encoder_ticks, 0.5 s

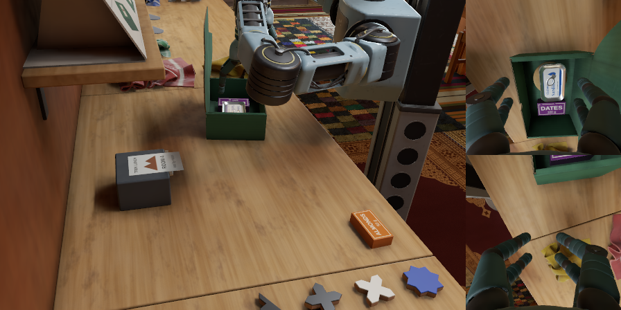R joints 97 65 -81 134 104 -99 69, 339 -202 941, 0 0 -100, 100 0 0, 37, tips 19 -26 131, 19 27 131, -19 26 131, -19 -27 131. L joints 90 43 -76 124 -83 101 85, 363 110 934, 1 -1 -100, 100 5 1, 102, tips 19 59 131, 19 -59 131, -19 -59 131, -19 59 131. Torso joints 595. Base. Camera 297 1183 1396, 7 -84 -53, -99 -10 3
3156,2792,1128,3568,3226,920,2837,37,19,-26,131,19,27,131,-19,26,131,-19,-27,131,3068,2537,1186,3460,1105,3197,3010,102,19,59,131,19,-59,131,-19,-59,131,-19,59,131,595,0,0,2048

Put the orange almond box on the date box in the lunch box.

3156,2791,1128,3566,3225,919,2836,37,19,-27,131,19,27,131,-19,27,131,-19,-27,131,3049,2772,1239,3557,1151,3221,2847,102,19,59,131,19,-60,131,-19,-59,131,-19,59,131,595,0,0,2048
